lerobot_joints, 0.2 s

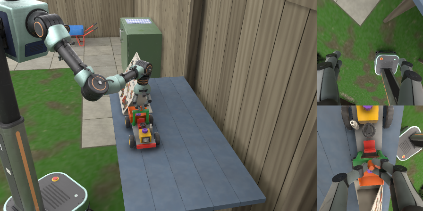R joints 0 46 95 48 -94 -138, 415 -462 971, -2 4 -100, -78 63 4, 5, tips 0 -12 144, 12 11 146, -12 9 146. L joints 20 16 88 15 -108 89, 515 334 990, 0 0 -100, 0 -100 0, 126, tips 0 75 145, 12 -74 147, -12 -74 147. Torso joints 883. Base. Camera -599 -1352 1778, 69 52 -51, 62 -78 4
{"right_j1.pos": 0.1, "right_j2.pos": 45.7, "right_j3.pos": 94.8, "right_j4.pos": 48.0, "right_j5.pos": -94.2, "right_j6.pos": -137.5, "right_grip.pos": 4, "right_thumb_x.pos": 0.0, "right_thumb_y.pos": -11.6, "right_thumb_z.pos": 144.2, "right_index_x.pos": 11.5, "right_index_y.pos": 11.4, "right_index_z.pos": 145.5, "right_middle_x.pos": -11.5, "right_middle_y.pos": 9.4, "right_middle_z.pos": 145.9, "left_j1.pos": 20.1, "left_j2.pos": 15.7, "left_j3.pos": 88.4, "left_j4.pos": 15.4, "left_j5.pos": -108.5, "left_j6.pos": 89.5, "left_grip.pos": 100, "left_thumb_x.pos": 0.0, "left_thumb_y.pos": 75.1, "left_thumb_z.pos": 145.4, "left_index_x.pos": 11.5, "left_index_y.pos": -74.1, "left_index_z.pos": 146.5, "left_middle_x.pos": -11.5, "left_middle_y.pos": -74.1, "left_middle_z.pos": 146.5, "t1.pos": 882.8, "forward.pos": 0.0, "left.pos": 0.0, "turn_left.pos": 0.0}

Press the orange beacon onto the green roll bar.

{"right_j1.pos": 0.4, "right_j2.pos": 44.5, "right_j3.pos": 93.2, "right_j4.pos": 46.8, "right_j5.pos": -93.6, "right_j6.pos": -138.6, "right_grip.pos": 0, "right_thumb_x.pos": 0.0, "right_thumb_y.pos": 17.6, "right_thumb_z.pos": 126.0, "right_index_x.pos": 11.5, "right_index_y.pos": -13.2, "right_index_z.pos": 132.4, "right_middle_x.pos": -11.5, "right_middle_y.pos": -15.8, "right_middle_z.pos": 132.4, "left_j1.pos": 20.3, "left_j2.pos": 15.4, "left_j3.pos": 88.1, "left_j4.pos": 15.2, "left_j5.pos": -108.5, "left_j6.pos": 89.4, "left_grip.pos": 100, "left_thumb_x.pos": 0.0, "left_thumb_y.pos": 75.2, "left_thumb_z.pos": 145.4, "left_index_x.pos": 11.5, "left_index_y.pos": -74.1, "left_index_z.pos": 146.5, "left_middle_x.pos": -11.5, "left_middle_y.pos": -74.1, "left_middle_z.pos": 146.5, "t1.pos": 882.6, "forward.pos": 0.1, "left.pos": 0.0, "turn_left.pos": 0.0}
